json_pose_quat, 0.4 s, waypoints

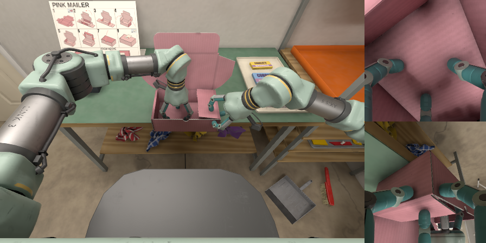R 478 -123 76, 35 44 -83, -40 87 30, 39, tips 0 -27 143, 27 14 144, -22 11 142. L 532 21 17, 0 1 -100, 100 -4 0, 67, tips 0 43 147, 35 -22 146, -35 -19 146. Base. Head 0 52. Camera 98 -1 526, 61 0 -79, 0 -100 0
{"right": {"position": [0.478, -0.123, 0.076], "rotation": [0.220, -0.169, 0.940, 0.197], "gripper": 0.039, "thumb": [0.000, -0.027, 0.143], "index": [0.027, 0.014, 0.144], "middle": [-0.022, 0.011, 0.142]}, "left": {"position": [0.532, 0.021, 0.017], "rotation": [0.003, -0.722, -0.692, -0.001], "gripper": 0.067, "thumb": [0.000, 0.043, 0.147], "index": [0.035, -0.022, 0.146], "middle": [-0.035, -0.019, 0.146]}, "base": [0.000, 0.000, 0.000], "head": [0.000, 0.908]}

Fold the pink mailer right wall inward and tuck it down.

{"right": {"position": [0.478, -0.117, 0.070], "rotation": [0.120, -0.203, 0.970, 0.057], "gripper": 0.062, "thumb": [0.000, -0.037, 0.146], "index": [0.032, 0.019, 0.146], "middle": [-0.036, 0.022, 0.148]}, "left": {"position": [0.531, 0.020, 0.007], "rotation": [0.000, -0.723, -0.691, 0.000], "gripper": 0.074, "index": [0.034, -0.019, 0.148], "middle": [-0.045, -0.027, 0.148]}, "base": [0.000, 0.000, -0.001]}
